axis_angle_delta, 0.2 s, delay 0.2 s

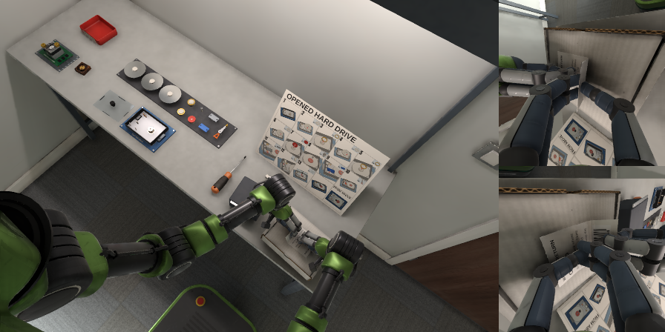R 534 -73 932, 4 67 -75, 4 74 67, 0, tips 0 2 141, 12 2 145, -12 -1 143. L 534 -25 947, -4 -67 -74, 4 74 -67, 0, tips 0 5 143, 12 -6 145, -12 -6 145. Base. Camera 205 -35 2034, 35 23 -91, 62 -78 5

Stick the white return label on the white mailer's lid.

right position: -0.1 0.5 -0.4; rotation: 0.15 0.93 0.34 0.4; thumb: 0.0 -0.1 0.3; index: 0.0 0.2 0.0; middle: 0.0 0.0 0.2
left position: 0.0 -0.1 0.0; rotation: -0.50 0.80 -0.33 0.2; thumb: 0.0 -2.2 -1.4; index: 0.0 2.1 -1.1; middle: 0.0 2.1 -1.2
base: 0.0 0.0 0.0
